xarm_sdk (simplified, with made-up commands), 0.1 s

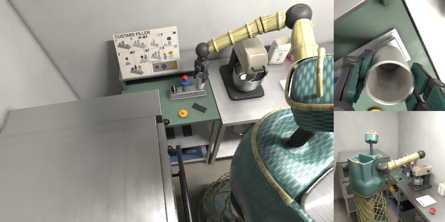R 739 -201 154, 0 0 -100, -96 -29 0, 56. Base. Camera 18 475 1213, 49 -26 -83, -57 -82 -8
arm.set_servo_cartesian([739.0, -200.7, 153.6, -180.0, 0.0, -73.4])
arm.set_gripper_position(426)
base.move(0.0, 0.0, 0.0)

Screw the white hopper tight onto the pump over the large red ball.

arm.set_servo_cartesian([738.9, -200.2, 153.5, -180.0, 0.0, -98.1])
arm.set_gripper_position(386)
